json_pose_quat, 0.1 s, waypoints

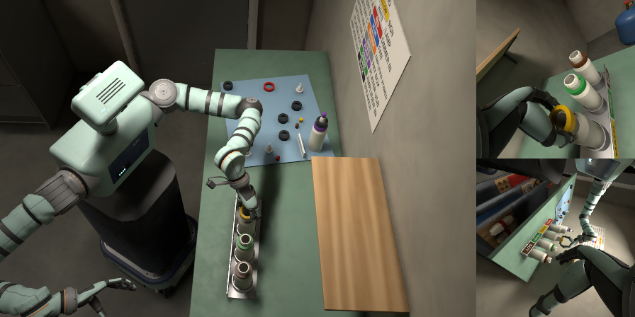R 406 -378 247, 84 9 -53, -10 99 0, 81, tips 13 -10 103, 18 89 104, 3 90 105. L 535 57 185, 0 0 -100, -96 28 0, 44, tips 12 -10 105, 20 -66 105, 5 -67 105. Base. Camera 792 -420 1306, -29 47 -83, 85 53 0
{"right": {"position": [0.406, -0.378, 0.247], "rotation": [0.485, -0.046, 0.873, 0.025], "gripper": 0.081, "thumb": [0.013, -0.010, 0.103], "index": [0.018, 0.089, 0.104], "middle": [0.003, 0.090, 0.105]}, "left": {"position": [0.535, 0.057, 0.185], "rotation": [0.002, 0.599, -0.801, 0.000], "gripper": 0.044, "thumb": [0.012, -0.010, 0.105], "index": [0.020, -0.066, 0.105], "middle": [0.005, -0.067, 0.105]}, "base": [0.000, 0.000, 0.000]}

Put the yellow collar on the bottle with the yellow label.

{"right": {"rotation": [0.489, -0.048, 0.870, 0.024]}, "left": {"position": [0.535, 0.057, 0.180], "rotation": [0.000, 0.597, -0.802, 0.001], "gripper": 0.030, "thumb": [0.014, -0.028, 0.103], "index": [0.019, -0.058, 0.104], "middle": [0.005, -0.058, 0.103]}, "base": [0.000, 0.000, -0.001]}
